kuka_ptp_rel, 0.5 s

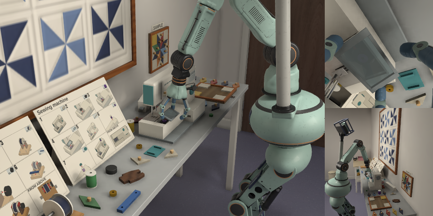R joints -36 29 120 -29 21 -56, 360 248 109, 15 -2 -99, -47 88 -8, 88, tips 0 -60 146, 34 20 145, -48 31 146. Torso joints 285. Base. Camera -307 1695 817, 41 -82 -39, -89 -45 0

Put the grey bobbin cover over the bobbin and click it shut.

PTP_REL {A1 0.59, A2 1.95, A3 -2.06, A4 -6.07, A5 -1.10, A6 5.44}
GRIP(80.0)
SET_thumb({thumb_x 0.0, thumb_y -0.8, thumb_z 0.9})
SET_index({index_x 0.2, index_y 0.8, index_z 0.9})
SET_middle({middle_x -1.3, middle_y 1.7, middle_z 0.1})
